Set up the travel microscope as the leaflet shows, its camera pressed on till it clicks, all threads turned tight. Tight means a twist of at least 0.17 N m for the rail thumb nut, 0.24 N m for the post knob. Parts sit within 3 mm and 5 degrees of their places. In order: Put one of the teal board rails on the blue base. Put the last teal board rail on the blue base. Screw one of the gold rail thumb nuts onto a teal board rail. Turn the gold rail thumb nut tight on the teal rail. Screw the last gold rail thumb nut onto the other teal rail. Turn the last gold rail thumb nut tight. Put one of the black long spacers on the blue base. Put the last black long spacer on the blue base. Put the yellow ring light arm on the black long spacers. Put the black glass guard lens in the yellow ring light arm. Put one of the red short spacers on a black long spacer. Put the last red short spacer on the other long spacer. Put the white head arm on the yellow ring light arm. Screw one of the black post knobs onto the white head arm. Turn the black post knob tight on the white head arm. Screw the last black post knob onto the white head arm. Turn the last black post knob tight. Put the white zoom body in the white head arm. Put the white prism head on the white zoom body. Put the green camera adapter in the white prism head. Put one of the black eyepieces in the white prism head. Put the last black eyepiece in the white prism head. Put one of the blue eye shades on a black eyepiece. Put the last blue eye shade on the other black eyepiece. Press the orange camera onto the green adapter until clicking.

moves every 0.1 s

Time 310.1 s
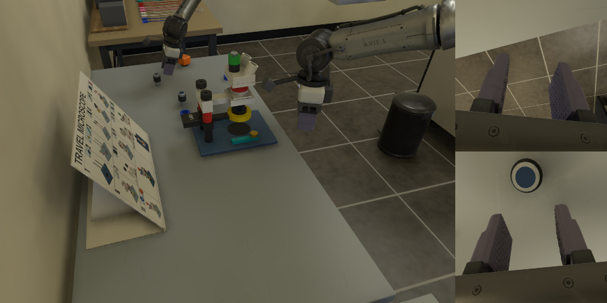C539 R437657576471595491472500596047e489572639 L549617423500600500519500598043e615535390

hold
hold
R500500499
R498503499
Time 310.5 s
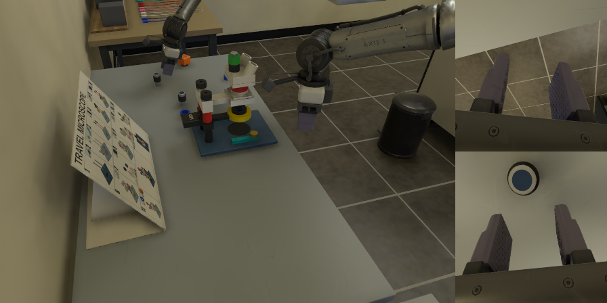C539 R436658577470595492472500596047e489572639 L549617423500600500519500598043e615535390

R493509497
R487513496
R482513494
R481510494
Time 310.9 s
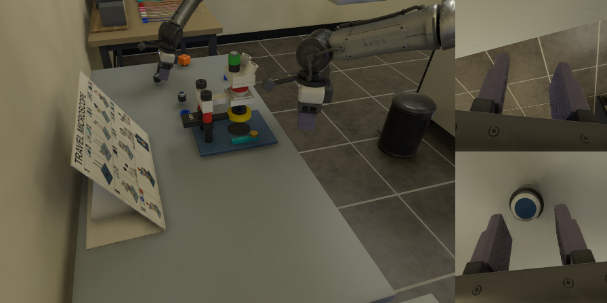C539 R430663575470595492472500596047e488574633 L549617423500600500519500598043e615535390

R483507495
R488504497
hold
hold
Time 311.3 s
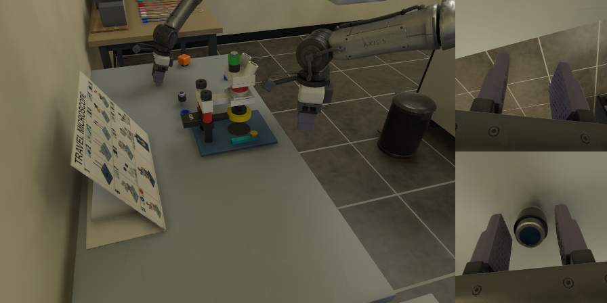C539 R426664574470595492472500596047e486576628 L549617423500600500519500598043e615535390

hold
hold
R500500500500500500493
hold
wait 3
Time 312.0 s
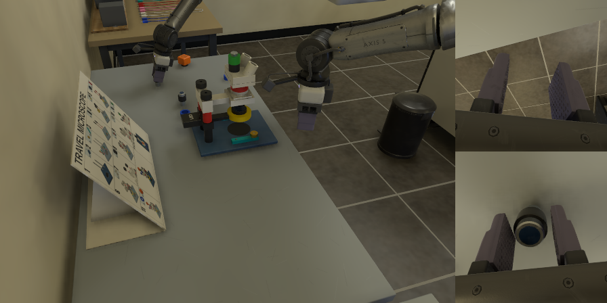C539 R426664574470595492472500596040e486576628 L549617423500600500519500598043e615535390

R500500500500500500493
hold
R500500500500500500493
hold
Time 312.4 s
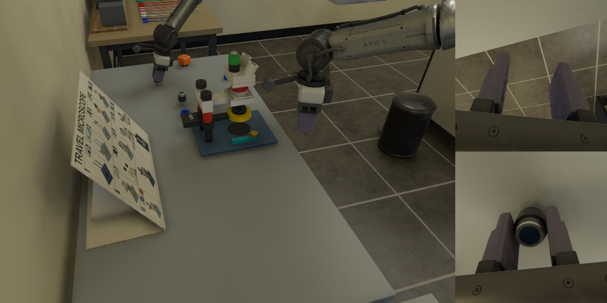C539 R426664574470595492472500596030e486576628 L549617423500600500519500598043e615535390

R500500500500500500493
hold
R500500500500500500493
R500500500500500500504
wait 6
R502488498500499500500e497491505
R505475495501496500500e496484511
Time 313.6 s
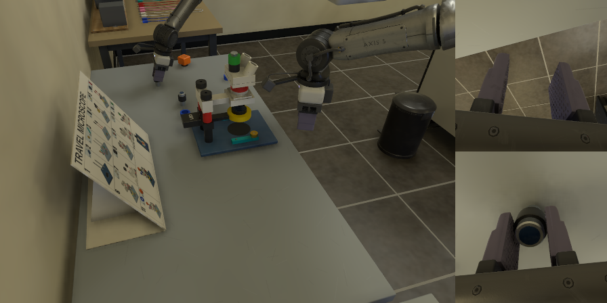C539 R427663573470595491472500596030e486575629 L549617423500600500519500598043e615535390

R515467488503487501500e496481514
R528467479506477501500e497482512
R536468472507472501500e496482508
R537468470507471501500e494483503
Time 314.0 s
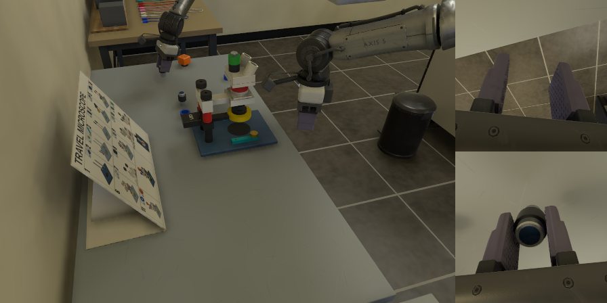C539 R437649566471595490446493584030e485567634 L549617423500600500519500598043e615535390

R537468471507470502500e493483501
R537467471507470502500e491483496
R538468471507470502500
R537467470507470502500
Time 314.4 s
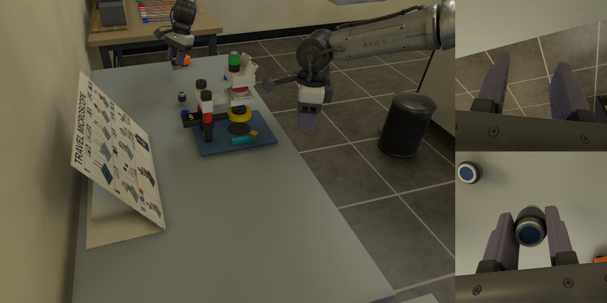C539 R452635554473595488417483553030e481560633 L549617423500600500519500598043e615535390

R537467470507470502500
R537467470507470502500
R537468470507470503500
R537468470506471503500e485479474
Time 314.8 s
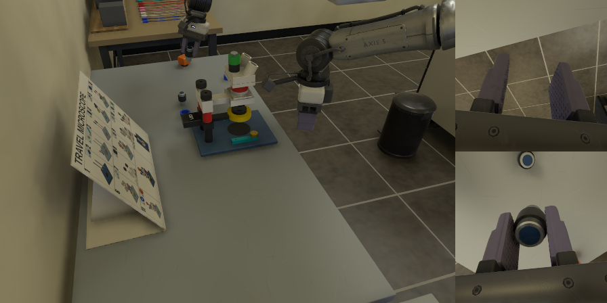C539 R468621542475596486404476511030e476554627 L549617423500600500519500598043e615535390

R537468470506471503500e485478471
R537467471506470503500
R537467471506470503500
R537467471506471503500
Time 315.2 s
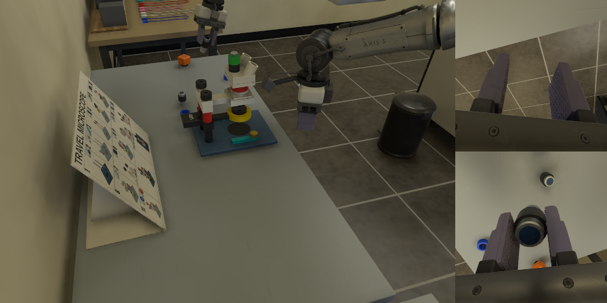C539 R482609531476596484408472473030e471545613 L549616423500600500519500598043e615535390

R537468470506471504500
R538470469505470504500
R540475468505469504500
R542481468505469504500e500479446
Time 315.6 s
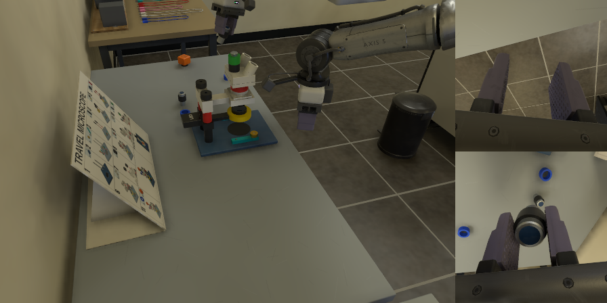C539 R500595517478596481434472430030e468535594 L549617423500600500519500598043e615535390

R542490467505470505500
R539498469504473504500
R534504473503477503500
R527507478503481503500
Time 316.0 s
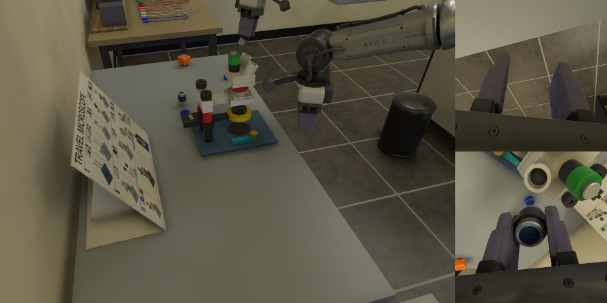C539 R517593504480596479468474409030e471531572 L549617423500600500519500598043e615535390

R516509484502487502500
R507510490501493501500
R501507496500497501500
hold
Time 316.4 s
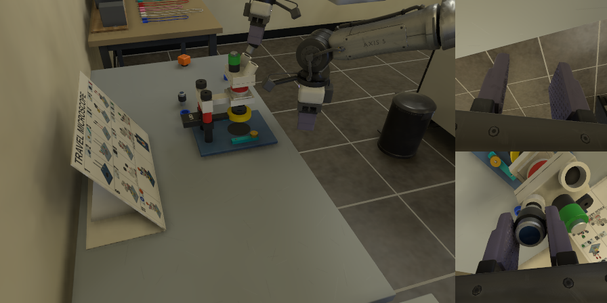C539 R521597500481596479481475405030e473533565 L549617423500600500519500598043e615535390

hold
hold
R498504500
R495508499
R493511498
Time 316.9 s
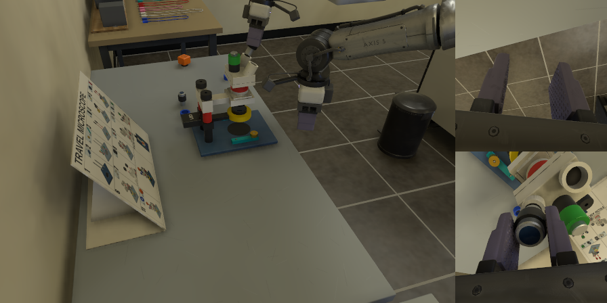C539 R520599499480596479482475405030e473534565 L549617423500600500519500598043e615535390

R493511498
R493511498
R494510499
R496507499
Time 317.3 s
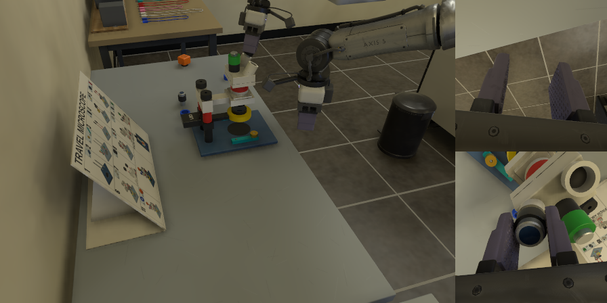C539 R517603499480596479482475405030e473537566 L549617423500600500519500598043e615535390

hold
hold
R500501500500500500517
hold
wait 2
